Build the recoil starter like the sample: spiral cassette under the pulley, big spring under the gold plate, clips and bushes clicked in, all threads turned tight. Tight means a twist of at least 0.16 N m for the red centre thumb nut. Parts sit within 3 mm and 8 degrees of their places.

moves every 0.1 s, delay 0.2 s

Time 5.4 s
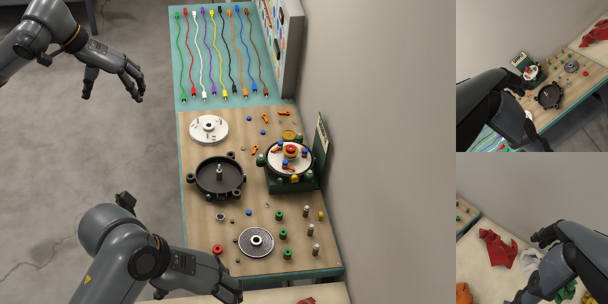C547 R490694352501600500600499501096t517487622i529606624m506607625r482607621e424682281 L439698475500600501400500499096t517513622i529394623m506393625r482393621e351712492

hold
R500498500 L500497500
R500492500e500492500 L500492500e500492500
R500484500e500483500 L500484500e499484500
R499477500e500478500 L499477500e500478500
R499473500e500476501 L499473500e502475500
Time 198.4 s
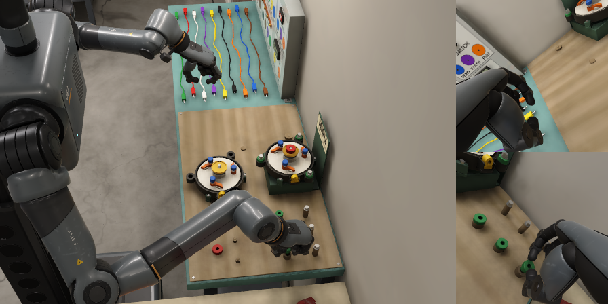C547 R542775424501600500593499537005t517529608i525557609m506544568r487541560e437739379 L486756555500600500401500490009t517472608i525436609m506456575r487460566e378729579

R470491544500492500500
R469492544500492500500t503512494i499487492m500500499r500501499
R468494545500492500500
R469496545500493500500t503514493i499486491m500500498r500500499
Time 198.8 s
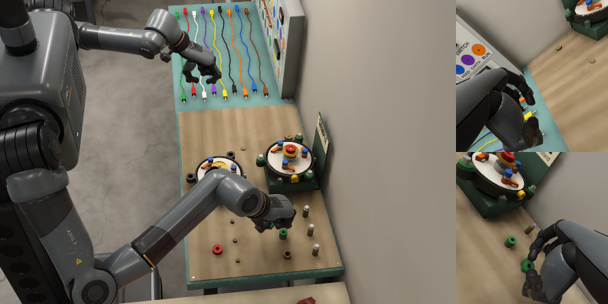C547 R531770440501600500589499545005t516529608i525557610m506544567r487542559e435741381 L486756555500600500401500490009t517472608i525436609m506456575r487460566e378729579

R471499543500493501500
R474501538500493501500
R481505527500495500500t503515492i499485490m500501499r500500498
R489507516501497500500
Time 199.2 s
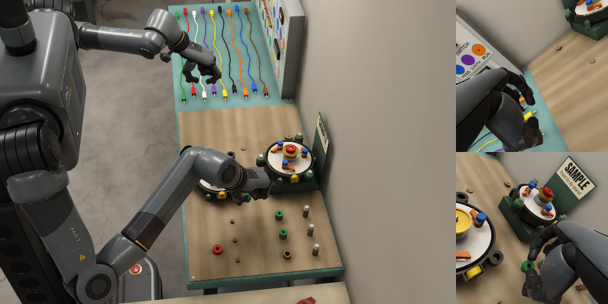C547 R517768459501600499584499555005t517529608i525557610m506544565r487542558e434745386 L486756555500600500401500490009t517472608i525436609m506456575r487460566e378729579

R495506506
hold
hold
hold
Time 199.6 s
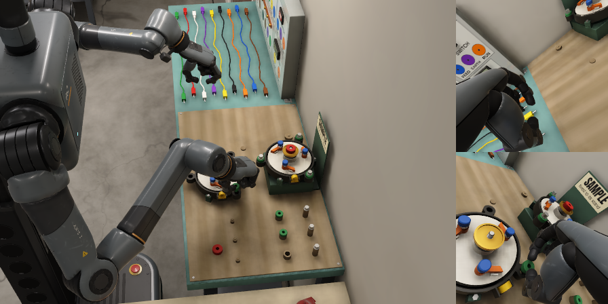C547 R512770467501600500581499559005t516529608i525557610m506545564r486542557e433746389 L486756555500600500401500490009t517472608i525436609m506456575r487460566e378729579

R501500499
R502501499
R502504499
R501507499
hold
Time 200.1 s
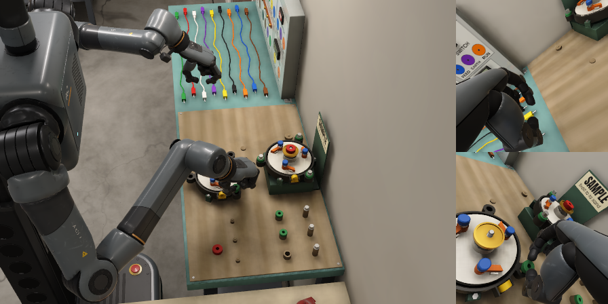C547 R512771467501600500581499559005t516529608i525557610m506545564r486542556e433746389 L486756555500600500401500490009t517472608i525436609m506456575r487460566e378729579

hold
hold
R500503500t505523487i498479484r500500501
R500505500i498478484
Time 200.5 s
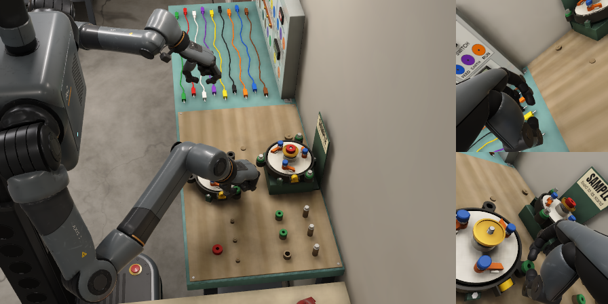C547 R512773467501600500581499559005t516529608i525557610m506545564r486542556e432746389 L486756555500600500401500490009t517472608i525436609m506456575r487460566e378729579

R500505500t505526485i498476482m500499501
R500503500r500500501
R499503500t506527484i498475481
R499505500
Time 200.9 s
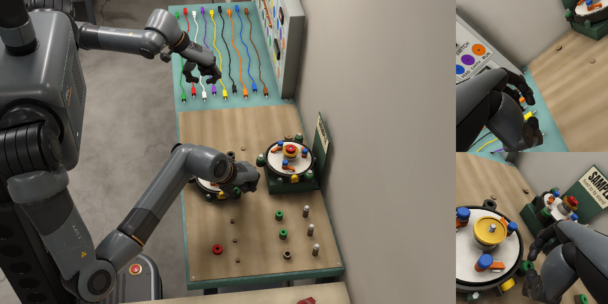C547 R512774467501600500581499559005t516529609i525557610m506545564r487542557e432746389 L486756555500600500401500490009t517472608i525436609m506456575r487460566e378729579

R500507500t506527483i498474479
R500510499
R500512499t507528483i498473478
R500514499
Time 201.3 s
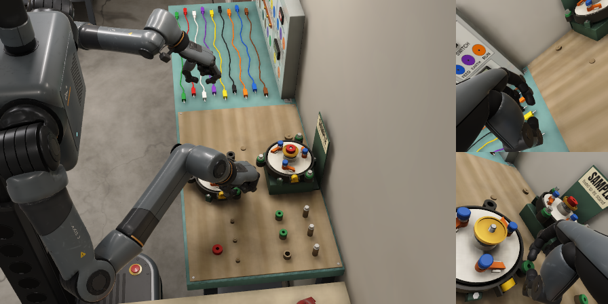C547 R512774467502600500581498559004t516529608i525557610m506544565r487542558e432746389 L486756555500600500401500490009t517472608i525436609m506456575r487460566e378728579

R500517499t506529482i498473477
R500519499
Rt506530481i498472476r500500499
hold
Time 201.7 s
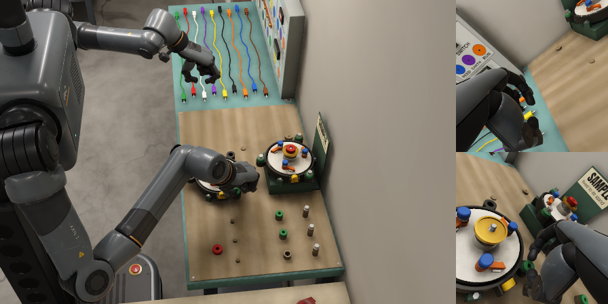C547 R512775467503600501581497559004t516530608i525557610m506544565r487542558e431746389 L485756555500600501401500490009t517472608i525436609m506456575r487460566e378728579

hold
R500508500t507531481i498471475m500501499
R501500500t505525486i498476482
R501498500t501509496i499491495m500500499
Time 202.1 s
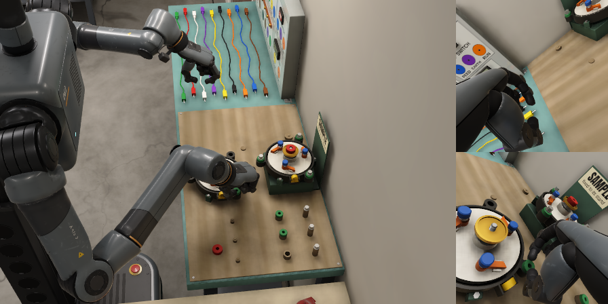C547 R512775467502600501581498559004t516530608i525558610m506544565r487542557e431746389 L485756555500600501401500490009t517472608i525436609m506456575r487460566e378728579

Rt500499499i500501500m500499501
Rt500498499
Rt500498499i500503499
Rt500497500i500504500r500500501
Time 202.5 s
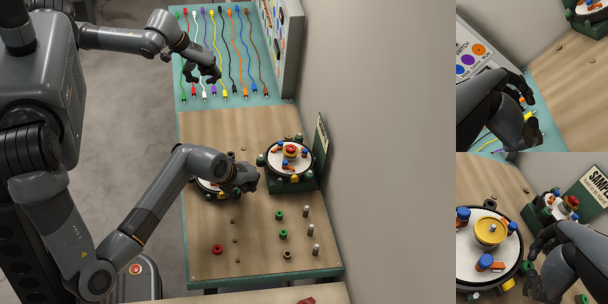C547 R512774467501600500581499559005t516529608i525557610m506544565r487542557e432747389 L486756555500600500401500490009t517472608i525436609m506456575r487460566e378729579

Rt501494500i501509499m500500505r500499505
Rt501497500m500500506
Rt501500500m500500506r500499505
Ri500501500m500500505r500499505
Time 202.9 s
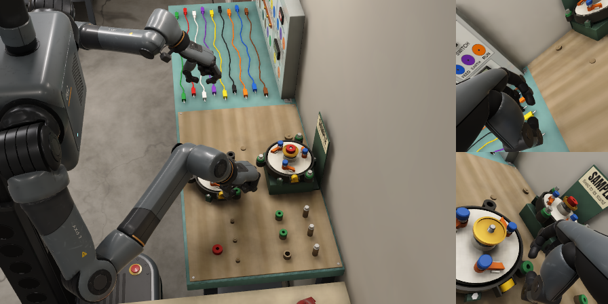C547 R513774467501600500581499559013t516524608i525564610m506544568r487541560e432746389 L486756555500600500401500490009t517472608i525436609m506456575r487460566e378729579

Rm500500504
hold
Rr500500501
Rr500500501
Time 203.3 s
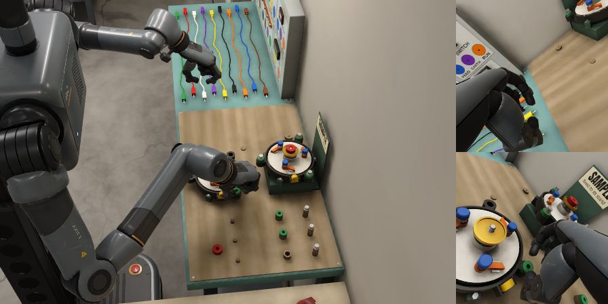C547 R513774467501600500581499559013t517525608i526567609m506544574r487540566e432746389 L486756555500600500401500490009t517472608i525436609m506456575r487460566e378729579

hold
R500499500
R500493500
R501487499t500499500i500501500
R509485494
R520487489
R534493482
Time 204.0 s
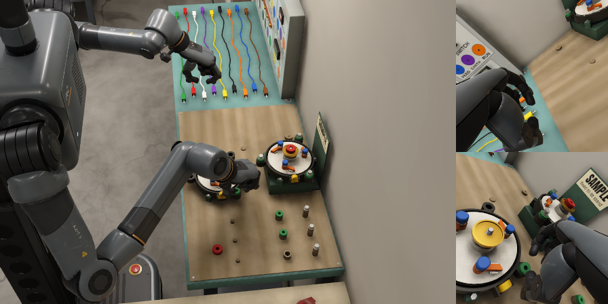C547 R513771467501600500581499559013t517526608i526567609m506544575r487540567e433746389 L486756555500600500401500490009t517472608i525436609m506456575r487460566e378729579

R544497477
R546503475
R541507477
R528511484
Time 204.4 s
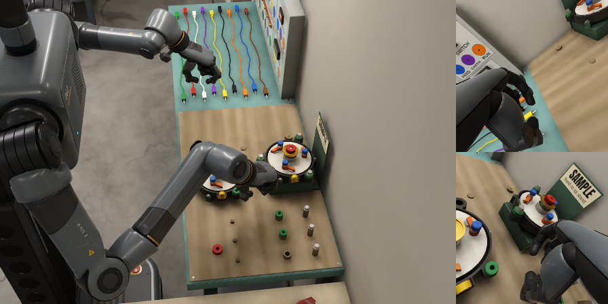C547 R526768460501600500581499559014t517525608i526567609m506544575r487540567e441742388 L486756555500600500401500490009t517472608i525436609m506456575r487460566e378729579

R515512491
R506508496
hold
hold
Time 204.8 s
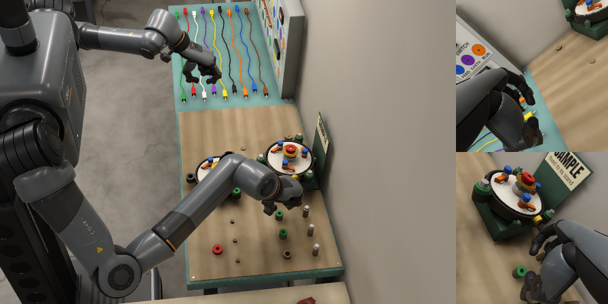C547 R539772452501600500581500559014t517525608i526567609m506544575r487540567e446739388 L486756555500600500401500490009t517472608i525436609m506456575r487460566e378729579

hold
R500511501
R501521501
R501520500
R501513500
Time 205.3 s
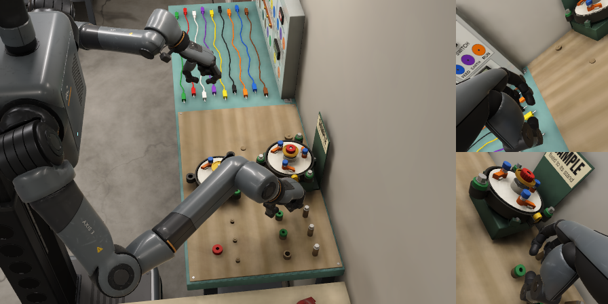C547 R539774452501600500581499559014t517525608i526567609m506544575r487540567e446740388 L486756555500600500401500490009t517472608i525436609m506456575r487460566e378729579

R500507500
hold
hold
Rt501503500i500497500
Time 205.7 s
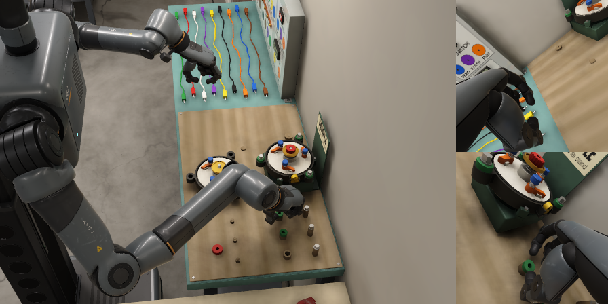C547 R540780452501600500581499559014t517525608i526567609m506544575r487540567e445741389 L486756555500600500401500490009t517472608i525436609m506456575r487460566e378729579

Rt500505500i499495500
Ri499495500
Rt500503500i500495500
Rt500497500i499494500
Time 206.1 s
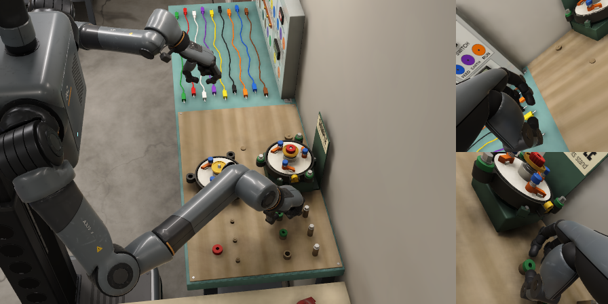C547 R540780452501600500581499559011t517527608i526565609m506544575r487540567e445741389 L486756555500600500401500490009t517472608i525436609m506456575r487460566e378729579

Ri499494500
Rt500498500i500499500
Rt501504499i500497498m500500499r500500499
Ri500497497m500500498r500500498
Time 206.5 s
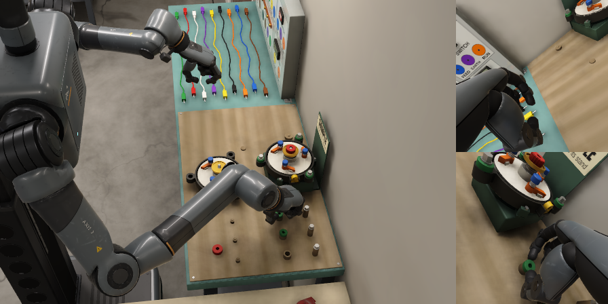C547 R540780452501600500581499559008t517526608i525558610m506544575r487540567e445741389 L486756555500600500401500490009t517472608i525436609m506456575r487460566e378729579

Rt501505499m500500497r500500497
Ri500497499
Rt500504499i499496499m500500498
Rt500505498i499495498r500501499
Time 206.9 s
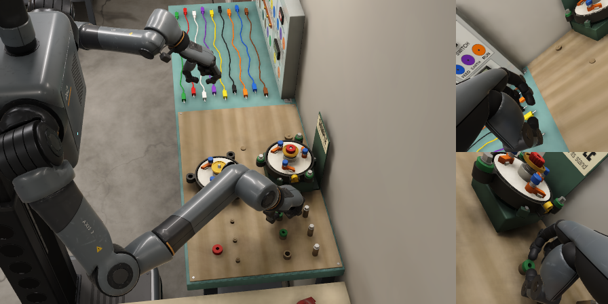C547 R540780452501600500581499559005t517529607i525558608m506544572r487540564e445741389 L486756555500600500401500490009t517472608i525436609m506456575r487460566e378729579

Rt500506498i499494498m500500498r500501498
Rt501507497i500493497
R500499500
R500492500t501508497i499492496m500500499r500500499
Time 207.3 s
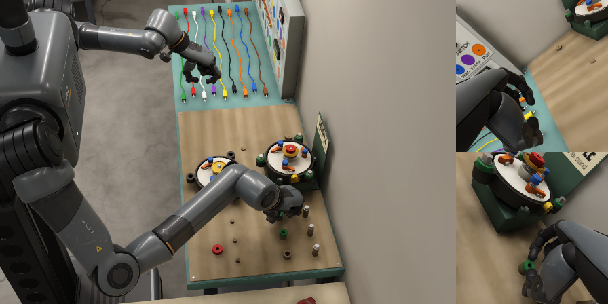C547 R540780452501600500581499559005t517529608i525558609m506544570r487541562e445741389 L486756555500600500401500490009t517472608i525436609m506456575r487460566e378729579

R499481501t501509496i499491495m500500498r500500499
R496468506t501510496i499490495
R491461514
R484462525t502511495i499489494m500500499r500500498
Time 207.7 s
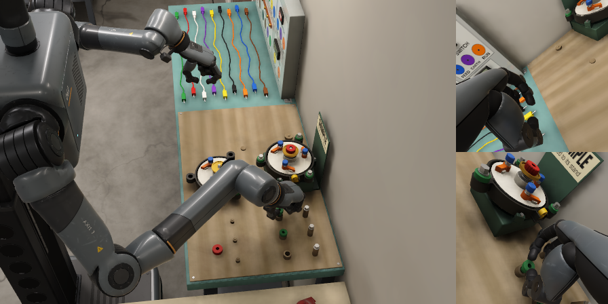C547 R539775453501600500581499559005t516529608i525557609m506544568r487541561e446740389 L486756555500600500401500490009t517472608i525436609m506456575r487460566e378729579

R477470535
R473478541t503513495i499488493m500500499r500501498
R472485544
R471493545t503514494i499487492m500501498
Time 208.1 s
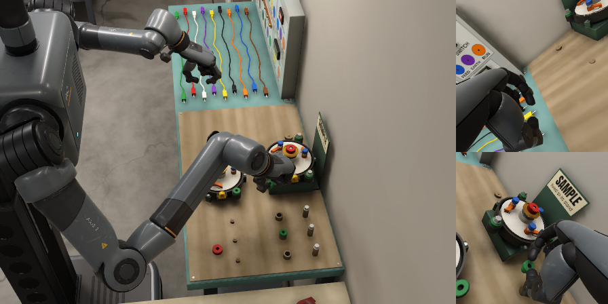C547 R532760465501600500581499559005t516529608i525557610m506544567r487541559e448740391 L486756555500600500401500490009t517472608i525436609m506456575r487460566e378729579

R471499545
R471504544t503515493i499486491r500500499
R472510544
R475518539t503516492i499485490m500500499
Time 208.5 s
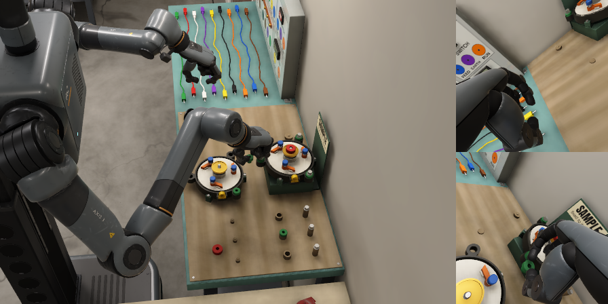C547 R519758484501600500581499559005t516529608i525557610m506545565r487542559e449743401 L486756555500600501401500490009t517472608i525436609m506456575r487460566e378729579

R479525533
R486525520
R494521509t503517492i499484490m500500499r500501499
R498512501
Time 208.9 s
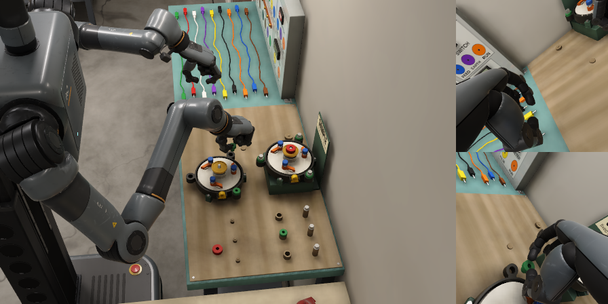C547 R509766500501600500581499559005t516529608i525557610m506545565r487542558e447746410 L486756555500600500401500490009t517472608i525436609m506456575r487460566e378729579

hold
R500500500
hold
R501500500
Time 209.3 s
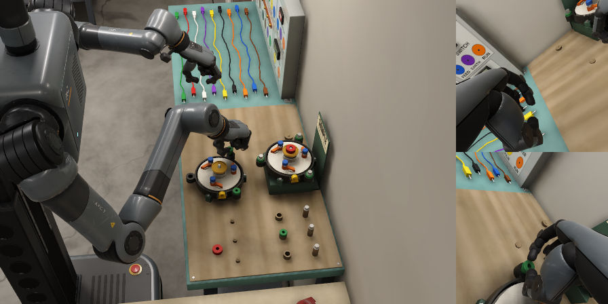C547 R508771501501600500581499559005t516529608i525557610m506545564r486543557e445747411 L486756555500600500401500490009t517472608i525436609m506456575r487460566e378729579

R502500500
R503501500
R502504500
R500506500
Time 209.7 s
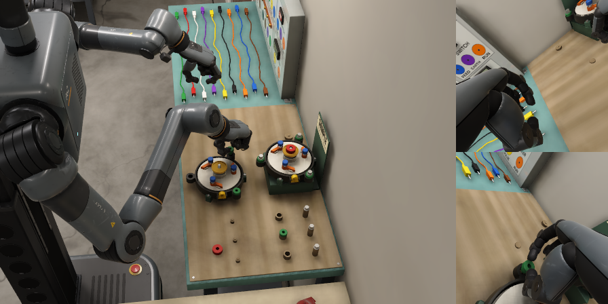C547 R509771501501600500581499559005t516529608i525557610m506545564r486543557e445747411 L486756555500600500401500490009t517472608i525436609m506456575r487460566e378729579

R499505500
hold
hold
hold
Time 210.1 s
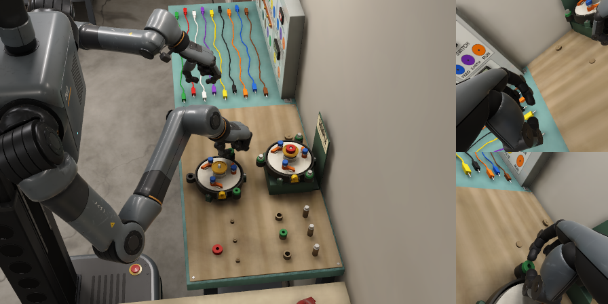C547 R509773501501600500581499559005t516529608i525557610m506545564r486543557e445747411 L486756555500600500401500490009t517472608i525436609m506456575r487460566e378729579

R500502500t505521489i499482487
R500505500t505527484i498477481
R500505500t506527484i498476481m500500501r500499501
R500504500t506529483i498475480
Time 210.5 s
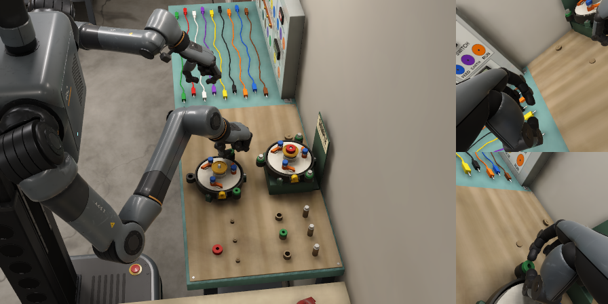C547 R509774501501600500581499559005t516529608i525557610m506545564r486543557e444747411 L486756555500600500401500490009t517472608i525436609m506456575r487460566e378729579

R500504500t507529482i498474479
R500505500t508530481
R500507500
R500510500t509531480i498474478
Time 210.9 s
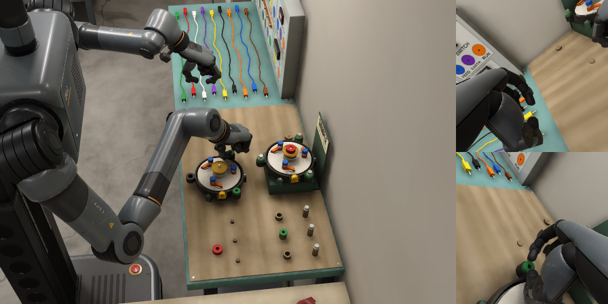C547 R509774501502600500581499559005t515529609i525557610m506545565r487542558e444747410 L486756555500600501401500490009t517472608i525436609m506456575r487460566e378728579

R500512500
R500514500t509532479i498473477
R500516500
R500518500
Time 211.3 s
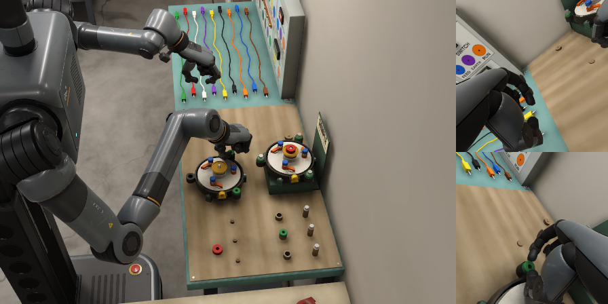C547 R509775501502600501581498559005t514529609i525557609m506545565r487542558e444747411 L486756555500600501401500490009t517472608i525436609m506456575r487460566e378728579

Rt510533479i498472476m500500499r500501499
hold
R502516499t511533479i498471475
hold
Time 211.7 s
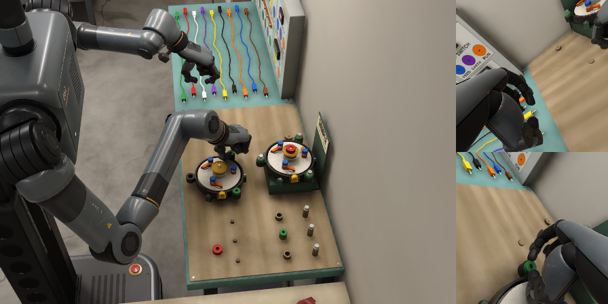C547 R509775501503600501581497559004t512530608i525557610m506545564r486543557e444747411 L485756555500600501401500490009t517472608i525436609m506456575r487460566e378728579

R502515499
R501507500e502499498
R501500500t508527485i498476482
R501499500t503510496i499491495
Rt500499499i500500499
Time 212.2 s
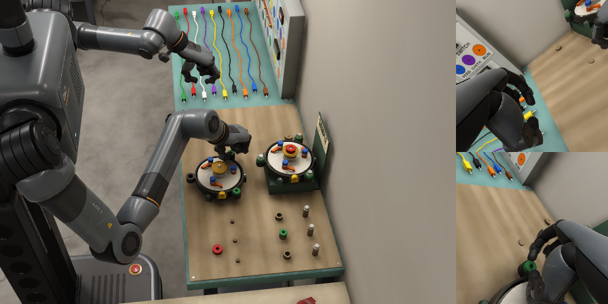C547 R508775501502600500581498559004t512530608i525557610m506545564r486543557e444747410 L486756555500600501401500490009t517472608i525436609m506456575r487460566e378729579

R500499500t500499499i500502499
Rt500497499i500503499
Rt500497500i500503500
Rt502494500i501508500m500499504r500499503
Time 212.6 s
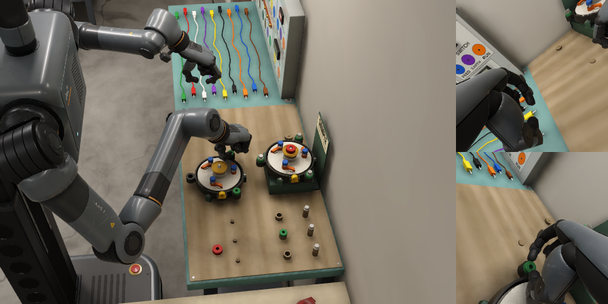C547 R509775501501600500581499559005t512529608i525557610m506545564r486543557e445747410 L486756555500600500401500490009t517472608i525436609m506456575r487460566e378729579

Rt504496500i501508500m500500506r500498506
Rt504500500m500500506r500497507
Rt503502500m500500506r500498506
Rt502502500m500499505
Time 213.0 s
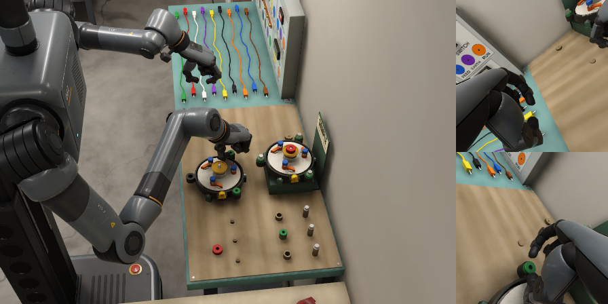C547 R509775501501600500581499559014t513524607i526564609m506544567r487542560e445747410 L486756555500600500401500490009t517472608i525436609m506456575r487460566e378729579

Rr500500502
Rm500500502
Rr500500501
hold
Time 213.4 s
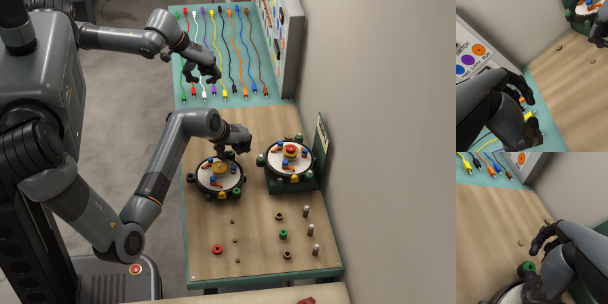C547 R509775501501600500581499559013t517526607i526567609m506543574r487540566e444747410 L486756555500600500401500490009t517472608i525436609m506456575r487460566e378729579

R500499500
R500493500
R501485499t500499500
R504475493
R508469484
R514472472
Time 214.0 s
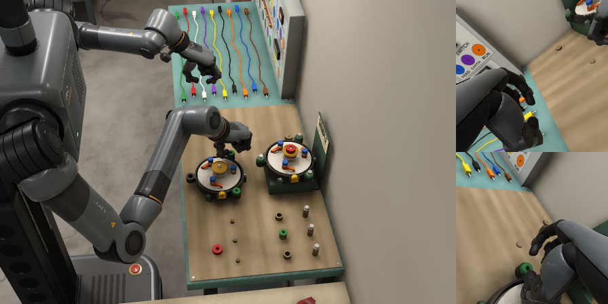C547 R509772501501600500581499559013t517526607i526567609m506544574r487540566e445746410 L486756555500600500401500490009t517472608i525436609m506456575r487460566e378729579

R519479461
R522488454
R524495452
R524500453
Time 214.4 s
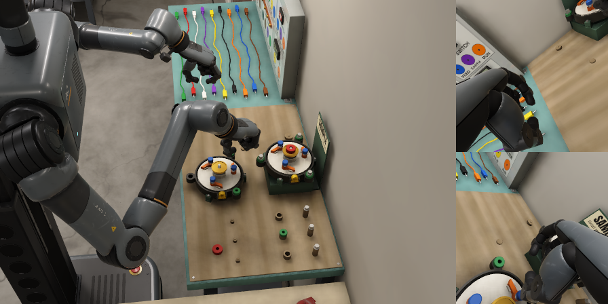C547 R514760490501600500581499559014t517525607i526567609m506544574r487540566e448744405 L486756555500600500401500490009t517472608i525436609m506456575r487460566e378729579

R524503453
R524506453
R523509453
R523512453
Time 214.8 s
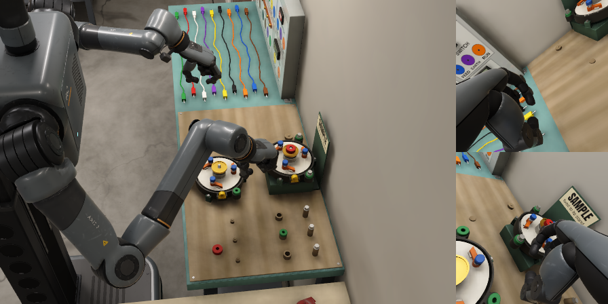C547 R525759469501600500581499559014t517525607i526567609m506544574r487540566e446742393 L486756555500600500401500490009t517472608i525436609m506456575r487460566e378729579

R523514454
R521517458
R519518463
R513519474
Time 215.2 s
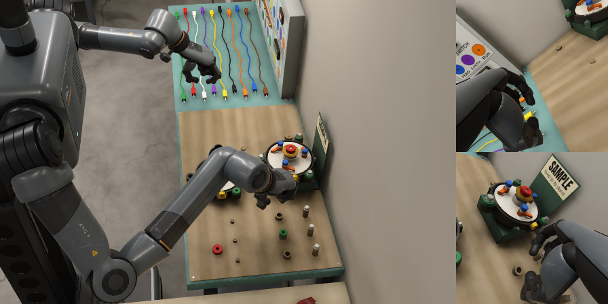C547 R535764449501600500581499559014t517525607i526567609m506544574r487540566e444739384 L486756555500600500401500490009t517472608i525436609m506456575r487460566e378729579

R506517486
R502510495
hold
hold
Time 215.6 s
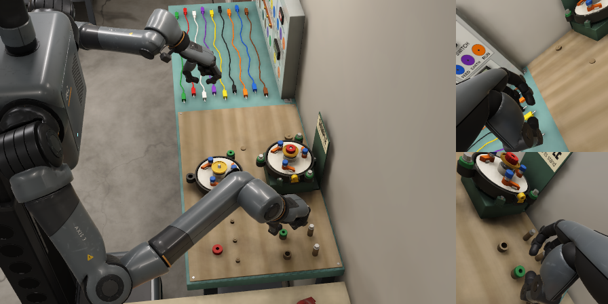C547 R541772438501600500581499559014t517525607i526567609m506544574r487540566e443737381 L486756555500600500401500490009t517472608i525436609m506456575r487460566e378729579

hold
R501511501
R502520502
R501520501
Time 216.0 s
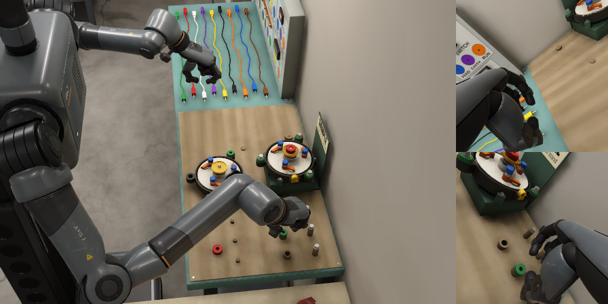C547 R541772437501600500581499559014t517525607i526567609m506544574r487540566e443737381 L486756555500600500401500490009t517472608i525436609m506456575r487460566e378729579

R501513500
R500506500
hold
hold
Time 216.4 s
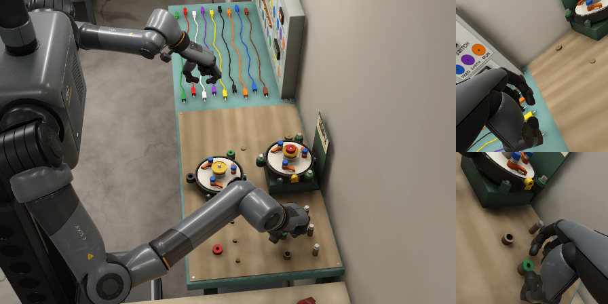C547 R541780438501600500581499559014t517525607i526567609m506544574r487540566e442739383 L486756555500600500401500490009t517472608i525436609m506456575r487460566e378729579

Rt501503500i500497499
Rt500505500i499495499
Ri499495500
Rt500503500i500495500
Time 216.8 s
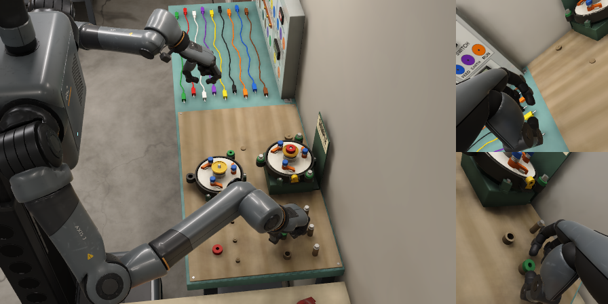C547 R541780438501600500581499559012t517526607i526566609m506544574r487540566e442739383 L486756555500600500401500490009t517472608i525436609m506456575r487460566e378729579

Rt500497500i499495500
Ri499495500
Ri499495500
Rt501502499i500498499
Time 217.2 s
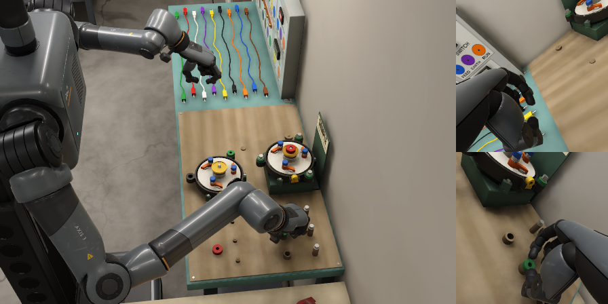C547 R541780438501600500581499559007t517528608i525559609m506544574r487540566e442739383 L486756555500600500401500490009t517472608i525436609m506456575r487460566e378729579

Rt501504499i500498498m500500499r500500499
Rt501505499i500497498m500500498r500501498
Ri500496498m500500497
Rt500504498i499494497m500500497r500500497
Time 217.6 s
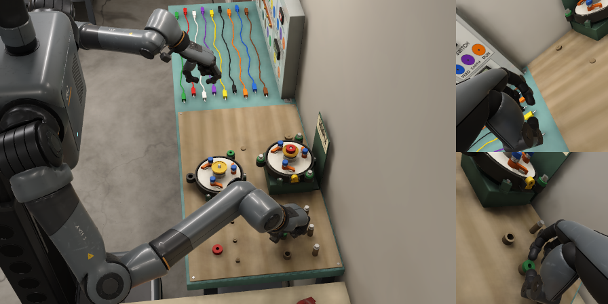C547 R541780438501600500581499559006t517528607i525558609m506544574r487540566e442739383 L486756555500600500401500490009t517472608i525436609m506456575r487460566e378729579

Rt500505498i499493497r500500497
Rt501506498i499492497m500500498
hold
R500499499t502507497i499492495m500500498r500501499
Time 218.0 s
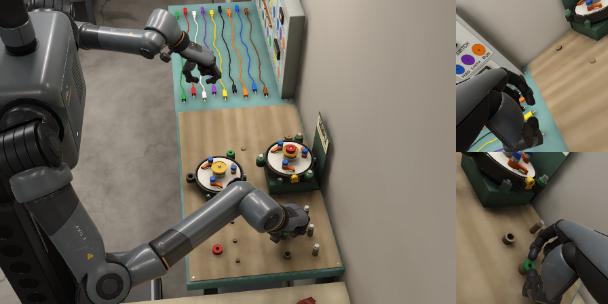C547 R541780438501600500581499559005t516529608i525558609m506544571r487541562e442739383 L486756555500600500401500490009t517472608i525436609m506456575r487460566e378729579

R500492499
R499482501t502509496i499491494m500500498r500500499
R491472506500497500500
R481468513500493500500t502510495i499490494r500500498
